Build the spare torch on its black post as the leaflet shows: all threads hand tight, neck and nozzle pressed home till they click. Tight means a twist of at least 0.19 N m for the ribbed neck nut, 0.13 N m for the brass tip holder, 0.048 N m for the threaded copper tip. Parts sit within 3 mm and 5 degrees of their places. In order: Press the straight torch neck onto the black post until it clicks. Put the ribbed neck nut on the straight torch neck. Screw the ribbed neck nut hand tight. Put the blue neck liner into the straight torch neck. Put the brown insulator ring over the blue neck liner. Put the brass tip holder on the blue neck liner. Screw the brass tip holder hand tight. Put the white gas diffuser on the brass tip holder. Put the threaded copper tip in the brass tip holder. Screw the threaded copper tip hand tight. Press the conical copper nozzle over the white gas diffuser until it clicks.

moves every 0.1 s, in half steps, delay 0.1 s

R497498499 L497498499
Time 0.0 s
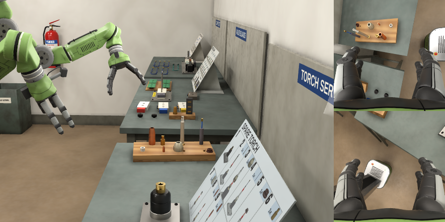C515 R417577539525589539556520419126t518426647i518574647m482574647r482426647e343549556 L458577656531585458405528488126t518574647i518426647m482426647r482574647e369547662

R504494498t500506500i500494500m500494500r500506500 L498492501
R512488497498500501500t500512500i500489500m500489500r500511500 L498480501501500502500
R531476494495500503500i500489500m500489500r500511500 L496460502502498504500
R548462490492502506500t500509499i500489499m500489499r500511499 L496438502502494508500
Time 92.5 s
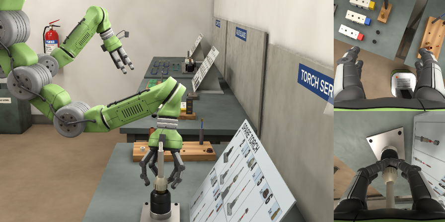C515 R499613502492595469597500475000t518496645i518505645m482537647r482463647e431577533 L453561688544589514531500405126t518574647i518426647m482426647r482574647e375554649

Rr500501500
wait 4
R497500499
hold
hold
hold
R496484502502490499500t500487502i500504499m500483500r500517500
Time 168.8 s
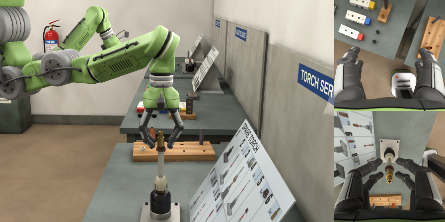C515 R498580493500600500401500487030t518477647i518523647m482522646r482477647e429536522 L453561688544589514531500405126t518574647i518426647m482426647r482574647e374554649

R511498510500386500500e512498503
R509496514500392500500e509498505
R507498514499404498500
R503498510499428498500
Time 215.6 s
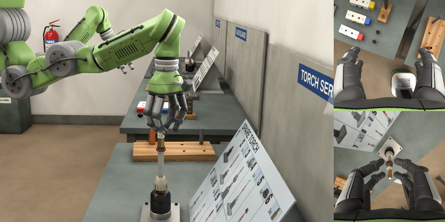C515 R501570494500600500431500427021t518482647i518519647m482518647r482482646e432530521 L453561688544589514531500405126t518574647i518426647m482426647r482574647e374553649

R503498510502424499500e504494503
R500498509502450499500e499492503 Le500500500
R497498504500476500500
hold
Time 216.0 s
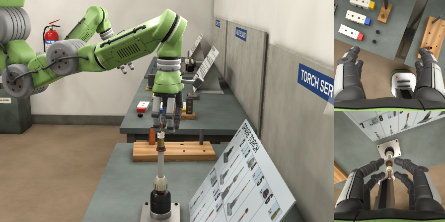C515 R502570496499600500474500404021t518482647i518519647m482518647r482482646e433529522 L453561688544589514531500405126t518574647i518426647m482426647r482574647e374553649

R498496501499500498500
hold
hold
Rt500504500i500496500m500491500r500508500
Rm500484495r500515495
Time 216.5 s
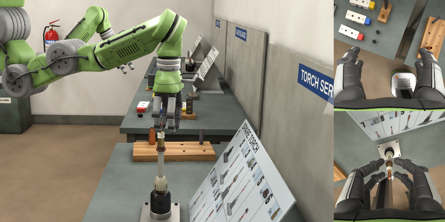C515 R502570496500600500475500403021t518482647i518519647m482518647r482482646e433529522 L453561688544589514531500405126t518574647i518426647m482426647r482574647e374553649

Rt500503500m500484494r500515495
Rm500486493r500513494
Rm500483492r500516492
hold
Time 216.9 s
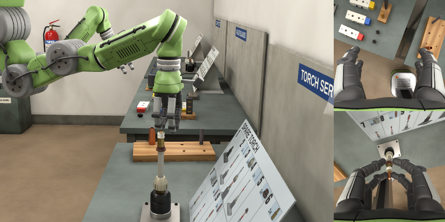C515 R502570496500600500475500403014t518485647i518515647m482510645r482490645e433529522 L453561688544589514531500405126t518574647i518426647m482426647r482574647e374553649

Rm500484492r500516492
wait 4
R496496502
hold
hold
hold
R496494500500520500500
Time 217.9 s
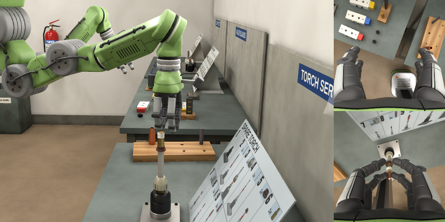C515 R502570496500600500475500403014t518485647i518515647m482510645r482490645e432529522 L453561688544589514531500405126t518574647i518426647m482426647r482574647e374553649

R494494496500544500500
R489496492500576500500
R486496489500602500500
R482496491500616500500
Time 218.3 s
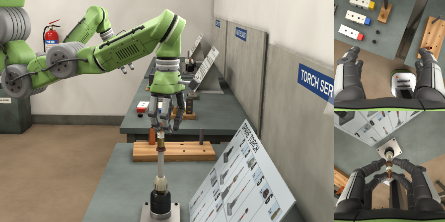C515 R501570495500600500440500420014t518485647i518515647m482510645r482490645e432530522 L453561688544589514531500405126t518574647i518426647m482426647r482574647e374553649

R481496493500620500500
R479496497500622500500
R479496501500620500500
R480496505500620500500
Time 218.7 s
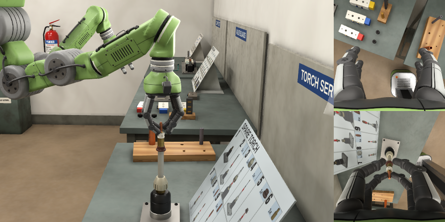C515 R498570493500600500400500492014t518485647i518515647m482510645r482490645e431535521 L453561688544589514531500405126t518574647i518426647m482426647r482574647e374553649

R480494509501620502500
R482496513501620502500
R485496514500622500500
R488494517500622500500
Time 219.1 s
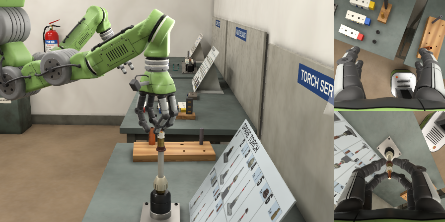C515 R494570494500600500428500570014t518485647i518515647m482510645r482490644e428535522 L453561688544589514531500405126t518574647i518426647m482426647r482574647e374553649

R492494520502620499500
R496494520502620499500
R499496521500620500500
R503494521500622500500
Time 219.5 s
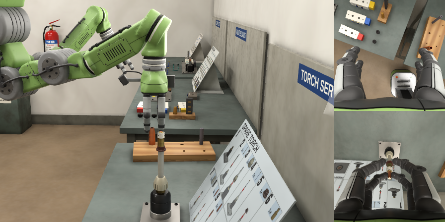C515 R493570498500600500506500600014t518485647i518515647m482510645r482490644e426536524 L453561688544589514531500405126t518574647i518426647m482426647r482574647e374553649

R507494519500622500500
R510494515500620500500
R512494512499620498500
R515494508499620498500
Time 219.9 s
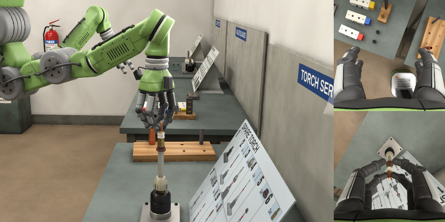C515 R495570501499600500579501561014t518485647i518515647m482510645r482490645e427535525 L453561688544589514531500405126t518574647i518426647m482426647r482574647e374553649

R516494506499620498500
R514494502499614498500
R513496498499604498500
R507496497499578498500
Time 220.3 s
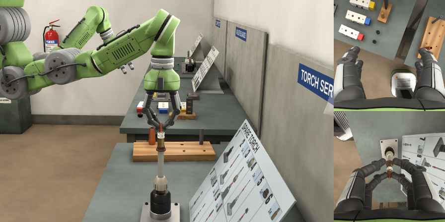C515 R499570502500600500599500484014t518485647i518515647m482510645r482490645e430535525 L453561688544589514531500405126t518574647i518426647m482426647r482574647e374553649

R504494498500550500500
R499494498500524500500
hold
hold
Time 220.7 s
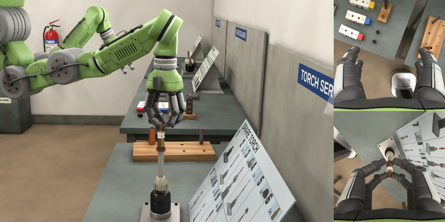C515 R500570502499600501589501454014t518485647i518515647m482510645r482490645e432535524 L453561688544589514531500405126t518574647i518426647m482426647r482574647e374553649

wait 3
Rm500492496r500508496
R496494502500496500500m500499500r500501500
R495494503500480500500t500499500i500501500m500501500r500499500
R490496503499458498500t500498500i500502500m500502500r500499500
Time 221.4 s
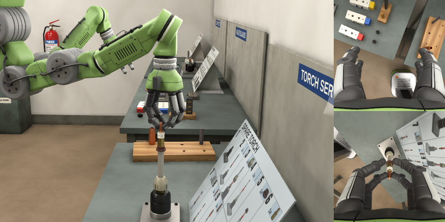C515 R500570502500600501589500455014t518485647i518515647m482511645r482489645e431535524 L453561688544589514531500405126t518574647i518426647m482426647r482574647e374553649

R484498503497426499500t500497500i500503500r500498499
R479500503498398501500t500497500i500503500m500503500
R480500501501382502500r500498500
R480500496501380502500m500501500e487494502
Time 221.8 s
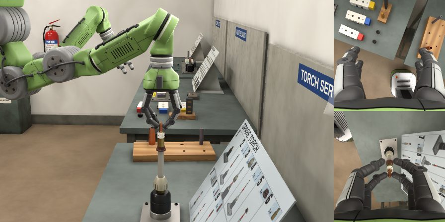C515 R497570502500600500600500501019t518483647i518517647m482513645r482487645e428533525 L453561688544589514531500405126t518574647i518426647m482426647r482574647e374553649

R481500493500380500500m500503500r500498501e492504497
R484498490500380500500m500503501r500497501e494506496
R487496486500378500500m500504501r500496501e497500495
R489498485500378500500r500497501e499500494
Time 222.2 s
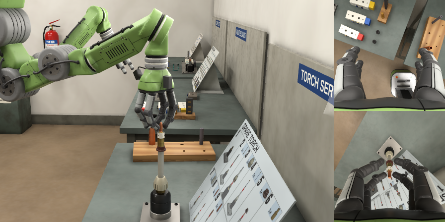C515 R494570500500600500566500576021t518482647i518518647m482516646r482485645e426533525 L453561688544589514531500405126t518574647i518426647m482426647r482574647e374553649

R492498484500378500500e503500492
R498498481500380500500r500499501e505498491
R502500481498378501500e509496491
R506498484498378501500r500499500e510496493
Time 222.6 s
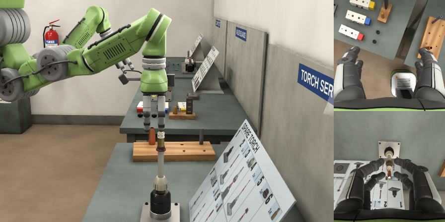C515 R493570497500600501486499599021t518482647i518518647m482518646r482482646e426533524 L453561688544589514531500405126t518574647i518426647m482426647r482574647e374553649

R507498488500378500500e514498491
R510498489500380500500e515498490
R512498492499380498500e514494493
R515496495499378498500e515494495
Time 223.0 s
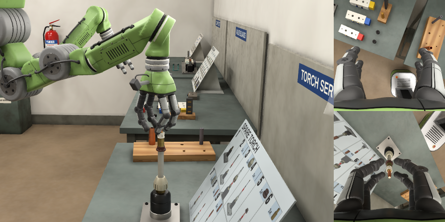C515 R495570494499600500416499554021t518482647i518518647m482518646r482481646e428532522 L453561688544589514531500405126t518574647i518426647m482426647r482574647e374553649

R515498499499378498500e516496497
R515498504499380498500e516496497
R514498507500380500500e513496500
R511498510500380500500e513496500
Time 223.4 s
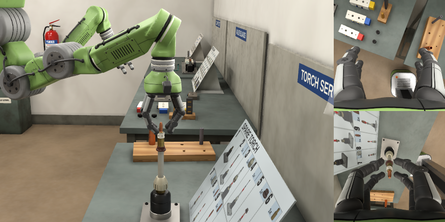C515 R499570493500600500404500472021t518482647i518518647m482518646r482481646e431531521 L453561688544589514531500405126t518574647i518426647m482426647r482574647e374553649

R509498514502386499500e510498502
R507498514502396499500
R503498512499422498500
R502496508499450498500e502502504
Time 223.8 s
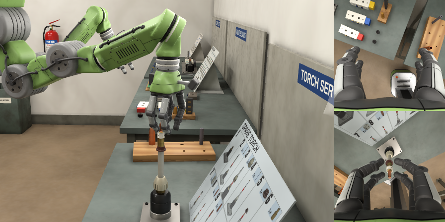C515 R502570495499600500453500412021t518482647i518518647m482518646r482481646e433529522 L453561688544589514531500405126t518574647i518426647m482426647r482574647e374553649

R497498504500476500500
hold
hold
hold
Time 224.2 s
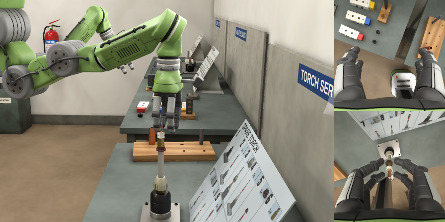C515 R502570496499600500475500403021t518482647i518518647m482518646r482481646e433529522 L453561688544589514531500405126t518574647i518426647m482426647r482574647e374553649

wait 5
Rt500504500i500496500m500485495r500515495
hold
Rt500503500m500485495r500514496
Rm500486495r500513496
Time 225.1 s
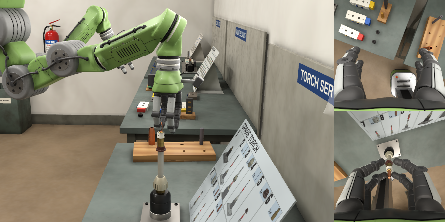C515 R502570496499600500475500403016t518484647i518516647m482510644r482489644e433529522 L453561688544589514531500405126t518574647i518426647m482426647r482574647e374553649

Rm500486494r500514495
hold
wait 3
R497498499499520498500
R496498495499544498500
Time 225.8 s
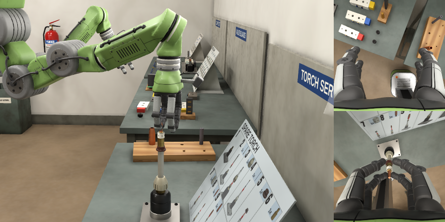C515 R502570496500600500474500403013t518485647i518515647m482510645r482489645e433529522 L453561688544589514531500405126t518574647i518426647m482426647r482574647e374553649

R491500491500576500500
R488500488500602500500
R486500489500618500500e497512495
R482500491500620500500e492504497
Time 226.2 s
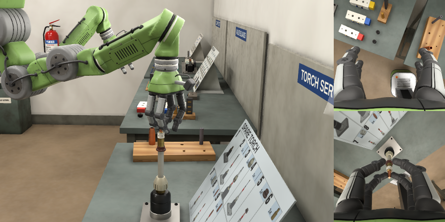C515 R501570494500600500425500434013t518485647i518515647m482510645r482490645e433532521 L453561688544589514531500405126t518574647i518426647m482426647r482574647e374553649

R480498496500620500500e488502499
R479500499500620500500e487506502
R479500503500622500500e488506503
R480500505500622500500e489504505
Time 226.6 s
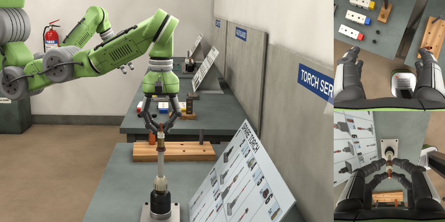C515 R497570493500600500401500513013t518485647i518515647m482510645r482490645e430533521 L453561688544589514531500405126t518574647i518426647m482426647r482574647e374553649

R483498510500622500500e490506507
R485498514500622500500e490504507
R487500515501620502500e493504508
R491500518501620502500e495502509
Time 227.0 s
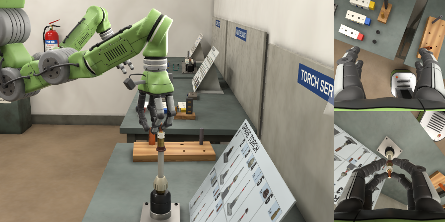C515 R494570495501600500445501584013t518485647i518515647m482510645r482490645e427535522 L453561688544589514531500405126t518574647i518426647m482426647r482574647e374553649

R493500519501622502500e497502508
R498500519500622500500e500500509
R502500519500622500500e502500508
R506500517500620500500e505500506
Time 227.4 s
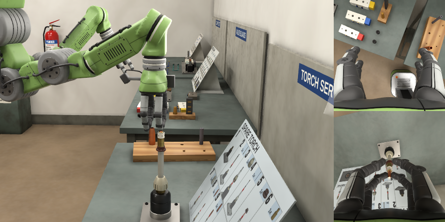C515 R493570499500600500527500596013t518485647i518515647m482510645r482490645e426535524 L453561688544589514531500405126t518574647i518426647m482426647r482574647e374553649

R510500515500622500500e511500504
R512500512502620499500e512498503
R513500509502620499500e513498500
R514498507502620499500e515500499
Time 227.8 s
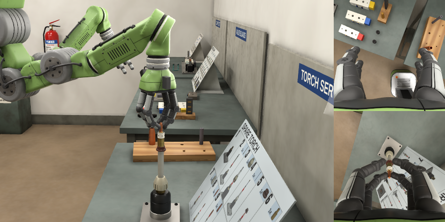C515 R496570501500600500590500543013t518485647i518515647m482510644r482490645e427535525 L453561688544589514531500405126t518574647i518426647m482426647r482574647e374553649

R514500502500614500500e517502499
R513500498500604500500e518504496 Le503498501
R508500498500578500500e512502497
R504498498501550497500
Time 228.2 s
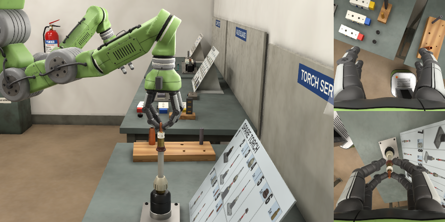C515 R499570502499600500595500468013t518485647i518515647m482510644r482490645e431535525 L453561688544589514531500405126t518574647i518426647m482426647r482574647e374553649

R500498500499524498500
hold
hold
Rm500490495r500510496
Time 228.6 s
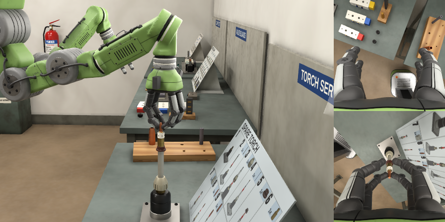C515 R500570501500600500589500454013t518485647i518515647m482510644r482490645e431535525 L453561688544589514531500405126t518574647i518426647m482426647r482574647e374553649

R496500502502496499500m500496499r500504499
R495500503502480499500i500501500m500501500r500499500
R492498502500458500500t500498500i500502500m500501500e491486504
R487500504500426500500t500497500i500503500m500502500r500498500
R481500502500398500500t500496500i500503500m500502500r500498500
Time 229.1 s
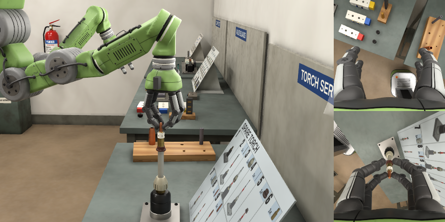C515 R499570502500600500594500467014t518485647i518515647m482512645r482488645e430534525 L453561688544589514531500405126t518574647i518426647m482426647r482574647e374553649

R479500499500384500500i500503500m500502500r500498500e486500502
R480496496500380500500t500499500e489506501
R481498493500380500500m500503501r500497501e492506497
R483496488500378500500m500504501r500496501e492500497
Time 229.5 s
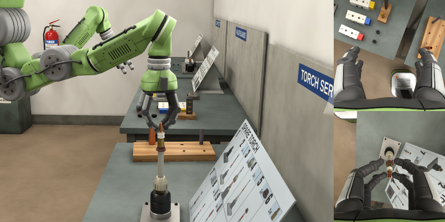C515 R496571502500600500591500541021t518481647i518518647m482514645r482486645e427533525 L453561688544589514531500405126t518574647i518426647m482426647r482574647e374553649

R487498486500378500500e496500495
R490498485500378500500m500503501e499500494
R494500483498378501500e501498493
R496498482498380501500r500499501e505498491
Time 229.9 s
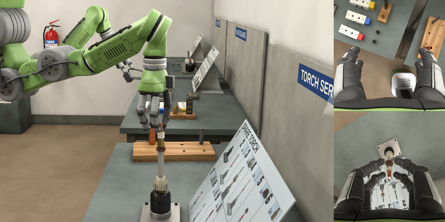C515 R494570499500600500528500596021t518482647i518519647m482517646r482483646e425534524 L453561688544589514531500405126t518574647i518426647m482426647r482574647e374553649

R501498484500380500500e507498492
R504498485500378500500m500501500r500499500e511498490
R508498485500378500500e514498491
R509498487499378498500e514494491
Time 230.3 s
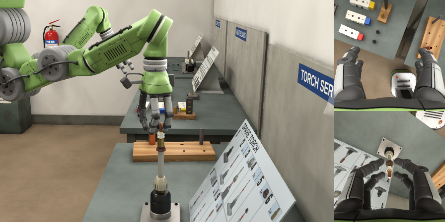C515 R494570495500600500446500584022t518481647i518519647m482518646r482482647e427533523 L453561688544589514531500405126t518574647i518426647m482426647r482574647e374553649

R514498491499378498500e514494493
R515498495499380498500e517496494
R515498499499380498500e516496497
R515496504499378498500e515494499
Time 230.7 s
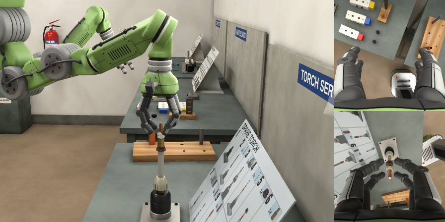C515 R497570493500600500401500514022t518482647i518519647m482519646r482481646e429532521 L453561688544589514531500405126t518574647i518426647m482426647r482574647e374553649

R515498508499378498500e512492503 Le500502500
R512498512500380500500e512498503
R509498514500386500500e511500504
R507498514499398498500e505498506 Le503502501
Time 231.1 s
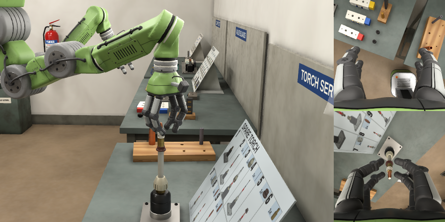C515 R501570494500600500424500435022t518482647i518519647m482519646r482481646e432530521 L453561688544589514531500405126t518574647i518426647m482426647r482574647e374553649

R503498510499424498500e501494506 Le503502501
R499498507500450500500
R497498504500476500500
hold
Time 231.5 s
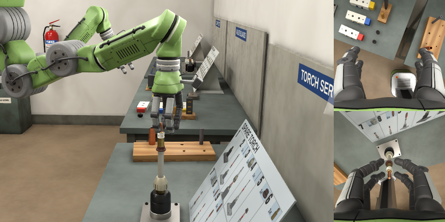C515 R502570496500600500471500404022t518482647i518519647m482519646r482481646e432529522 L453561688544589514531500405126t518574647i518426647m482426647r482574647e374553649

hold
Rt500504500i500496500m500491500r500509500
Rm500485495r500515495
Rm500485495r500515495
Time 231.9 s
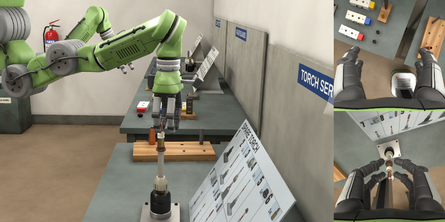C515 R502570496500600500474500403018t518483647i518518647m482516647r482485647e432529522 L453561688544589514531500405126t518574647i518426647m482426647r482574647e374553649

Rm500487494r500515494
Rm500484492r500517492
hold
Rm500483492r500516492
hold
Rm500484492
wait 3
R496496497500518500500
